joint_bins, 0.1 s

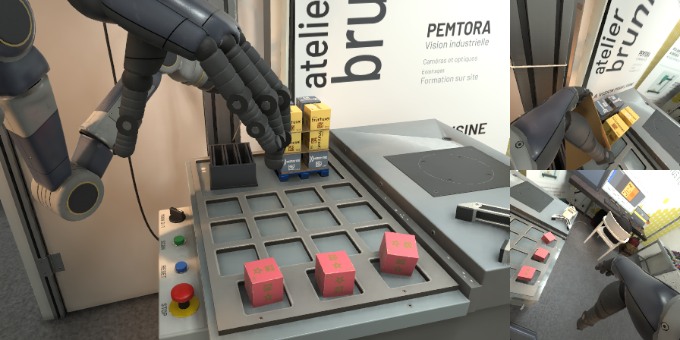R joints -83 78 47 113 -79 -100 -20, 398 -23 1040, 0 0 -100, 100 0 0, 96, tips 15 -12 123, 21 106 124, 4 106 125, -13 107 122, -28 104 102. L joints 75 18 -19 109 22 -65 53, 421 570 911, 82 -6 -57, -8 -100 -1, 96, tips 15 17 120, 21 -115 119, 4 -110 123, -12 -112 119, -28 -104 102. Torso joints 495. Base. Camera 458 -308 1157, -5 89 -44, 100 4 -2

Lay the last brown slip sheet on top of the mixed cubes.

128 128 128 128 128 128 128 255 128 128 128 128 128 128 128 128 128 128 128 128 128 128 128 128 143 126 120 134 112 117 255 128 128 128 128 128 128 128 128 128 128 128 128 128 128 128 128 128 128 128
